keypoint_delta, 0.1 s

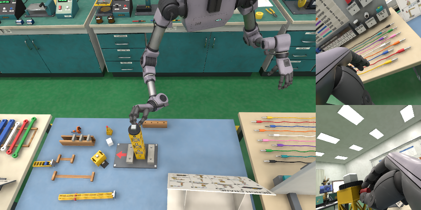R -137 796 512, -28 17 -94, -70 -71 7, 6, tips 16 35 124, 21 56 125, 5 55 125, -12 43 56, -28 40 50. L 660 833 816, 0 100 0, -24 0 97, 96, tips 15 12 123, 26 -105 124, 5 -106 125, -16 -106 122, -40 -102 103. Base. Camera 1802, -3 79 62, 100 4 0

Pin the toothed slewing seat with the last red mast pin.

R499499495496496500505504499t501511497i499494498m500494497r500500500l500500500 L500500500t500500500m500500500 B500500500
